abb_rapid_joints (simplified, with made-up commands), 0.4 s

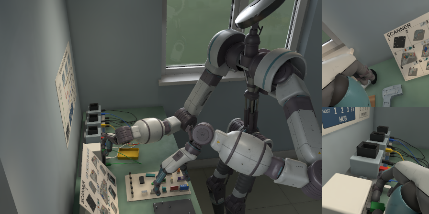R joints 28 8 -13 84 -34 -100 121, 711 -338 831, 42 -17 -89, -34 -94 2, 3, tips 22 41 132, 35 73 136, 9 56 79. L joints 42 57 -38 123 41 -81 48, 605 273 1053, 0 0 -100, -100 0 0, 119, tips 21 13 152, 30 -130 154, 6 -130 154. Torso joints 569. Base. Camera 1070 1058 1911, -40 -78 -49, -89 46 1
T_ROB_R: MoveAbsJ [28.0,7.9,-12.7,83.9,-34.2,-100.1,120.7], v10, fine, tool0;
T_ROB_R: g_MoveTo 3.1;
T_ROB_R: Set_thumb [21.5,41.1,132.4];
T_ROB_R: Set_index [34.7,73.3,135.7];
T_ROB_R: Set_middle [8.8,55.9,78.6];
T_ROB_L: MoveAbsJ [41.8,57.0,-38.0,122.8,40.6,-80.9,48.2], v10, fine, tool0;
T_ROB_L: g_MoveTo 119.0;
T_ROB_L: Set_thumb [21.4,13.5,151.9];
T_ROB_L: Set_index [29.9,-129.6,153.6];
T_ROB_L: Set_middle [5.8,-130.1,154.5];
Set_torso [569.3];
Set_base [0.0,0.0,0.0];

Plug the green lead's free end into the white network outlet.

T_ROB_R: MoveAbsJ [26.8,7.7,-13.4,85.6,-34.6,-102.4,121.6], v50, fine, tool0;
T_ROB_R: g_MoveTo 8.7;
T_ROB_R: Set_thumb [22.7,37.8,132.5];
T_ROB_R: Set_index [31.0,78.9,135.4];
T_ROB_R: Set_middle [8.8,54.9,84.6];
T_ROB_L: Set_thumb [21.3,13.5,151.9];
Set_base [-0.6,0.1,0.0];
